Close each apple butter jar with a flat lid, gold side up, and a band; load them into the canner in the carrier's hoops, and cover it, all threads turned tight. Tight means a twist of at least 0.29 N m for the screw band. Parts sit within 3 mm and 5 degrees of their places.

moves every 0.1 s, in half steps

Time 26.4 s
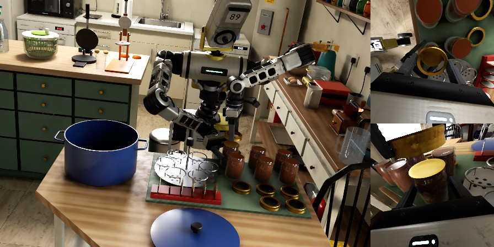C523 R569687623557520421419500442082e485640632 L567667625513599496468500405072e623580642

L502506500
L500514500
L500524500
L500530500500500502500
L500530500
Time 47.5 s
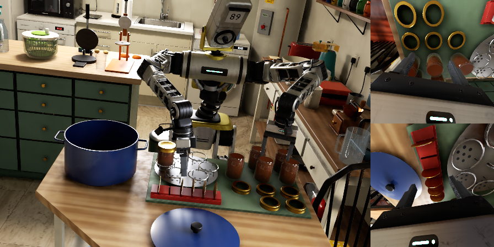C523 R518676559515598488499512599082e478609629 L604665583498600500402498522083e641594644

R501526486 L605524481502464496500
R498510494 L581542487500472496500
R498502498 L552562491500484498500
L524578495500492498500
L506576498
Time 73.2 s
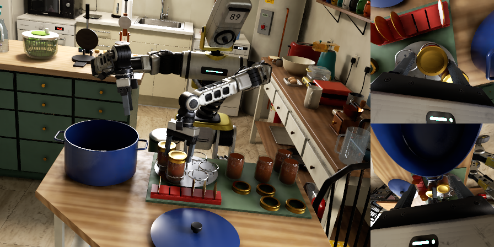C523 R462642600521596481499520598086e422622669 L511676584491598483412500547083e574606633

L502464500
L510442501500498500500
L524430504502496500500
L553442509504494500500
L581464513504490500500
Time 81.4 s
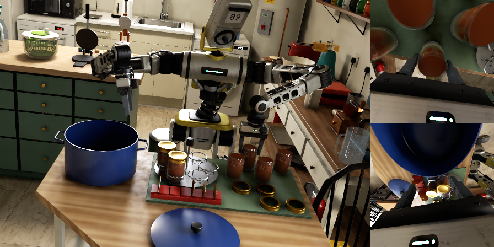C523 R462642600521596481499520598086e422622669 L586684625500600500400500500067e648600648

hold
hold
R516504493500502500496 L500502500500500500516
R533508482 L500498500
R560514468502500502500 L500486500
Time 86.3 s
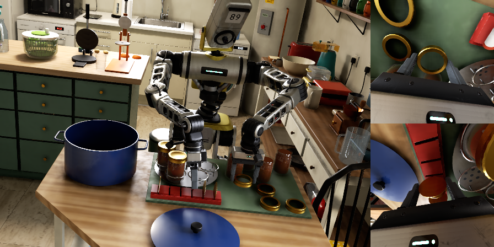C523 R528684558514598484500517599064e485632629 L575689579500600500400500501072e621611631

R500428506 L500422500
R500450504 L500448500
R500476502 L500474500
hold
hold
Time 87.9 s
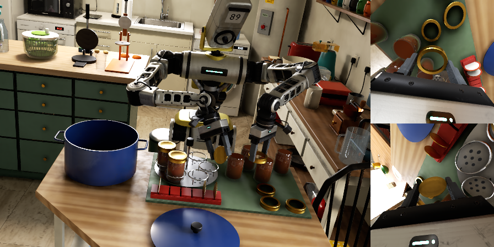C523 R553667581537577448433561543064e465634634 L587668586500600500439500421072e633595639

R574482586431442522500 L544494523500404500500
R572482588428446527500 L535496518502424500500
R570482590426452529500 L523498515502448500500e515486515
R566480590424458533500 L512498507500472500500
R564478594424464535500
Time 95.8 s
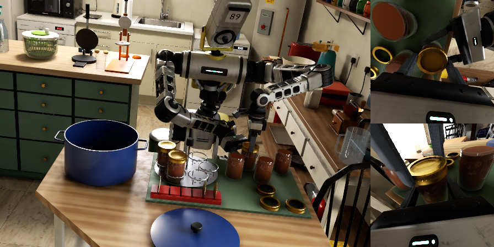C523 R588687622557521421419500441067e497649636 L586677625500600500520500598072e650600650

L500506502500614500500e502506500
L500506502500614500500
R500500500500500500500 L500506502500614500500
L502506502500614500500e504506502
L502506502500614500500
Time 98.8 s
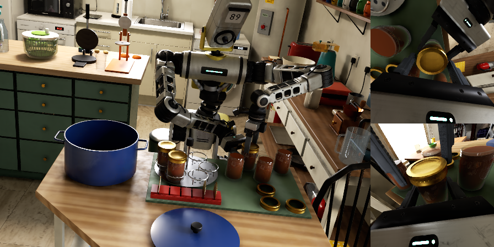C523 R588687622557521421419500441067e497649636 L586678625500600500539500592081e650600650

L500500500500394500500
L500500500500398500500
L500500500500406500500e494490498
L500500500500428500500
L500500500500452500500
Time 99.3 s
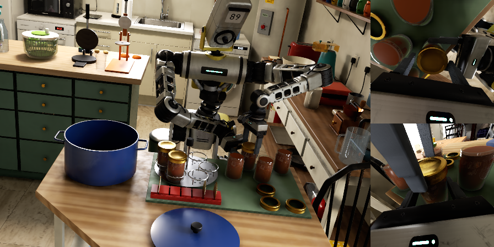C523 R588687622557521421419500441067e497649636 L586678625500600500456500590081e650599650

L500500500500476500500
hold
hold
L500500500500502500482
hold
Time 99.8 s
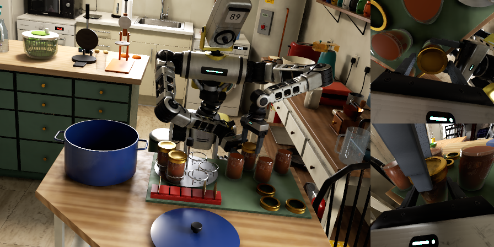C523 R588687622557521421419500441067e497649636 L586678625500600500447500585072e649599650

hold
hold
L500500500500502500500
L500500500500510500500
L500500500500524500500
L500502500500552500500
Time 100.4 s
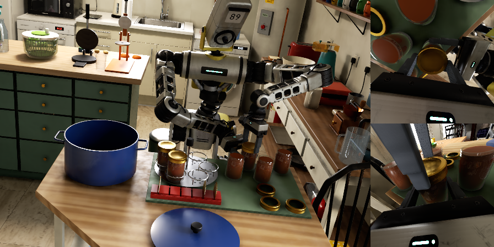C523 R588687622557521421419500441067e497649636 L586678625500600500458500591072e650599650

L500502500500580500500
L500502500500600500500
L500502500500610500500e500502500
L500502500500616500500
L500502500500616500500
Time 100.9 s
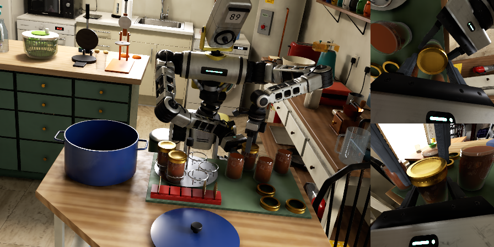C523 R588687622557521421419500441067e497649636 L586678625500600500550500587072e650600650

L500502500500616500500e502504500
L500502500500616500500
L500502500500614500500
L500502500500612500500e500502500
L500502500500604500500
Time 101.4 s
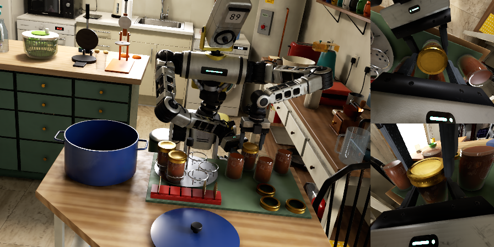C523 R588687622557521421419500442067e497649636 L586678625500600500600500501072e651602650

L500502500500592500500
L500500500500574500500
L500500500500558500500
L500500500500544500500
R500500500500496500504 L500500500500532500500
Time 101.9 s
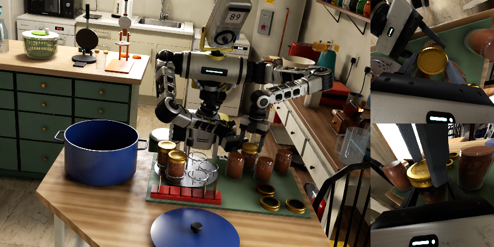C523 R588687622555521420418500443067e497650636 L586678625500600500587501450071e651603650

L500500500498518500500e498494500
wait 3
R500500502500494500500
hold
hold
R500500502500496500519
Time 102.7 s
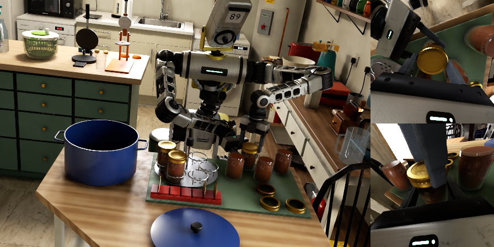C523 R588687622555521420418500443067e497650636 L586678625499600500585501447071e651602650

hold
R496498506 L500500500500500498500
R491494513500496500500 L502500500500492498500
R480486529502496502500e488490493 L502500500500490500500
R469478542504496504500e483484491 L500500500500492500500
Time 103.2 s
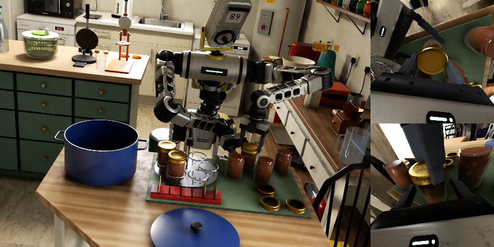C523 R586686626557522421419500441086e496649635 L586678625499600500586501449071e651602650

R465466542511490513500 L500500500500494498500
R468454536519484523500
R474442526530476532500
R477436517536468538500 L500500500500500500500
R473436512538468538500
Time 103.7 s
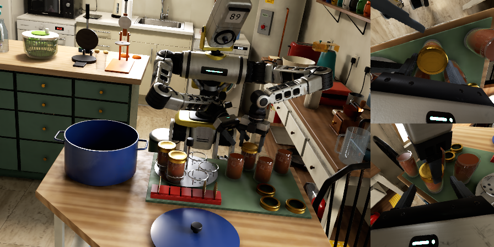C523 R578673634561550439431496427086e485630629 L586678625500600500587500451071e651602650

R466438508538472532500 L500496500
R447440491539488520500 L500484500
R422446475541506509500 L500470498
R399454456540524501500 L494454496
R384460445540538495500 L490442497500498500500
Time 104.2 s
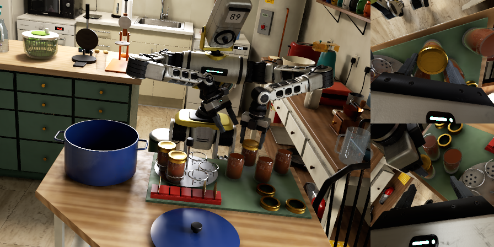C523 R561659630555576465435513426086e461606634 L586673625500600500587500451071e651600650

R374466440540548494500 L470448494500492500500
R370470442542556491500 L447464493500486500500
R366474448544566491500 L426480497500482500500e437474458
R367480456547576489500 L410490498498478500500e423476453
R365484460549584489500 L405496492498476500500e413482451
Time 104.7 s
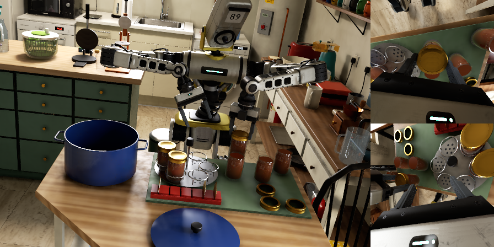C523 R527651616544584470411540480086e433605654 L571665624500600500593500463071e638594643

R363484462549588489500 L407500480500474500500e411492455
R364484464547592489500 L415498461500474502500e416498463
R362484465545594489500 L424498445500476502500e422506469
R362484465542594491500 L438496432500478502500e428510474
R362482465540594494500 L449498427498478500500e437512480
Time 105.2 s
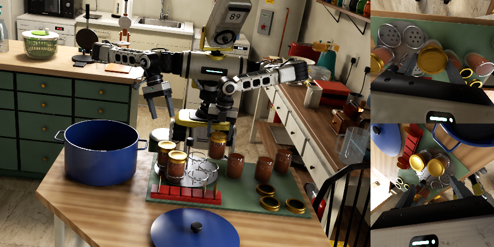C523 R491646607532591475436540566086e422607671 L549665612500600501599500485071e616594633

R368482466536592496500 L466498440498482500500e451510487
R376484470532588496500 L479498457498488500500
R404488478524568498500 L493498478
R435492486516546501500 L499496492500498500500
R465496492508524501500
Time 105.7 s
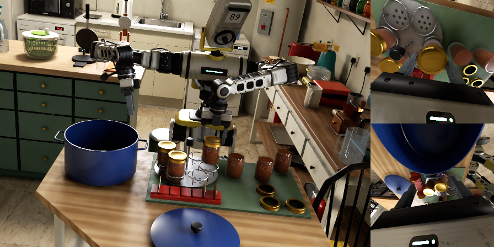C523 R463642601522596481495520598086e420607674 L544665603500600500600500495071e609596631

R486498497502510502500
L500498500
R500502500
hold
L502500500
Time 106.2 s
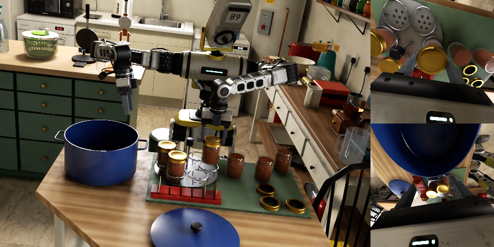C523 R461642600521596481499520598086e420606674 L544665603500600500600500495071e609596631

R500500500 L502504500
L502512500
L502518500
L500528500
L500534500
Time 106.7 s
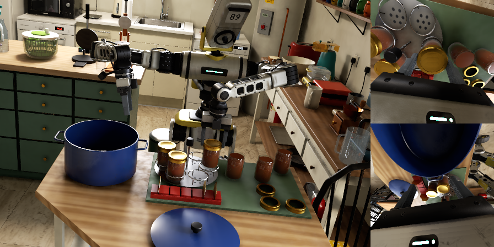C523 R461642600520596481499520598086e420606674 L544670603500600500600500495071e609598630

L500532500
L500524500
L500514502
L500506502
L500500500
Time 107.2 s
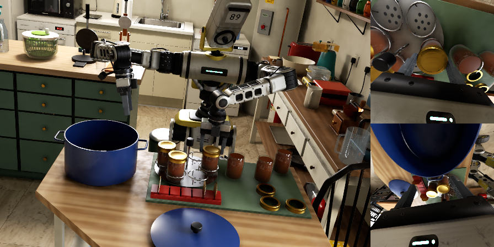C523 R461642600520596481499520598086e420606674 L544676603500600500600500495071e608602629

hold
hold
R514504493500500500496 L500498500500500500512
R531510484
R556520470500500502500e522486461 L500484500
R576528461e533484444 L502466500
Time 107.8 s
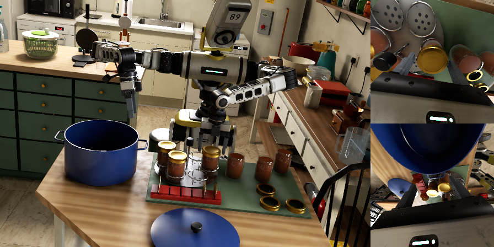C523 R468644597520596481499519598082e423605669 L544675603500600500600500495083e608601630

R591530454498500502500e542486433 L506444498500492500500
R597534452498500502500e550494429 L512436495500480500500
R599536450498500502500e559496426 L527450490500456500500
R599536450498502502500e566500428 L543474483500432500500
R601534450e572500431 L555498479500412500500
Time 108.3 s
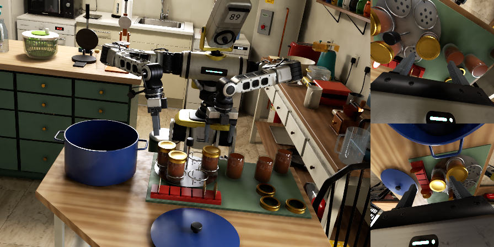C523 R493653584518596480499520598082e437603650 L549662600500600500597500526083e613594632

R601534450498500502500e580506433 L559510476500400500500
R599536450e586508438 L563518476502396500500
R599536448496500502500 L562518474500396500500
R599534448 L562520474500396500500e529494512
R599534450 L562520474500394500500e525492510
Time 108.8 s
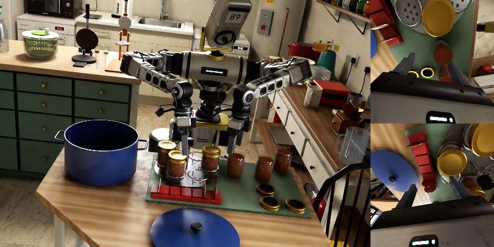C523 R520663571516596479499521598082e461606634 L566666594500600500536500593083e622592635

R591538450498500502500 L562518474500394500500e525496510
R579544453 L560518474500396500500e525498510
R556550458 L562518474500396500500
R532552464 L562518474500394500500e528514506
R512544473 L563518476500394500500e528518506
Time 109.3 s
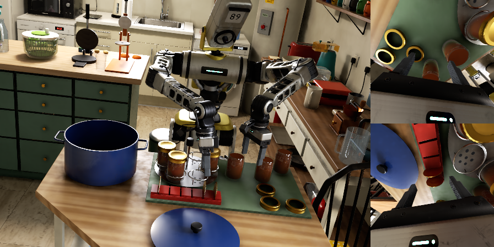C523 R538675559515597479499521598082e486615628 L582671587500600500443500582083e629593637

R503532484 L561520476500396500500e526524504
R499516492 L559522476500400498500e524526504
R498504498498502500500 L555528479500408498500e518526501
R498500500 L543538481500428500500e516534499
L529548488500450500500e510536495
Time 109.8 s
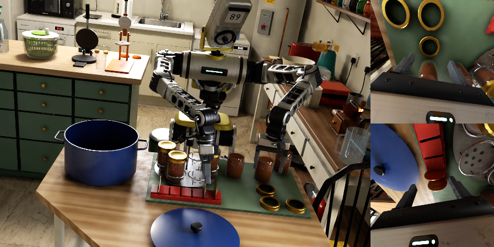C523 R538679557515596478499522597082e488618628 L597678581500600500401500512083e634600638

L516548495500474500500e504528496
L506538498e500520496
L500520500
L498506500
hold
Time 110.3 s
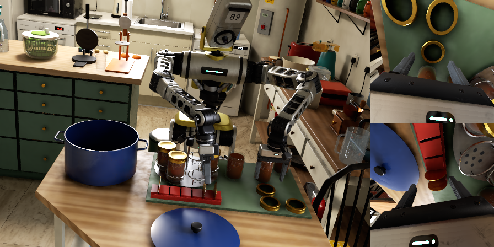C523 R538679557515596478499522597082e488618628 L599686580500600500400500500083e635605637

hold
R500508498 L500508498
R500520498 L498516498
R500534500 L498530496
R500542498 L498538496
R500544498 L500542498
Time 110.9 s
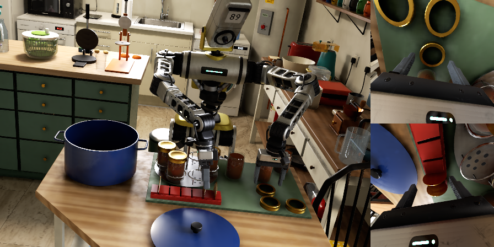C523 R538685557515596478499522598082e490621628 L598692580500600500400500500083e633608636

R500542500500498502500 L500538498
R500532500 L500530500
R500520500 L500518500
R498510500 L500510500
hold
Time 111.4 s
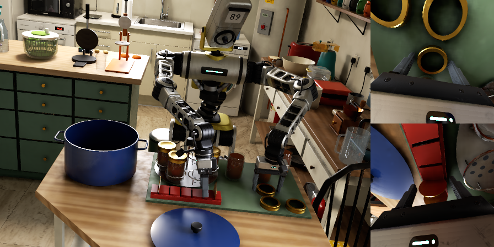C523 R538693557514597478498522598082e492626629 L598699579500600500400500500083e632612635

R500500500
hold
R500498500500500500481 L500498500498500498481
hold
R500500500 L500500500500500500500
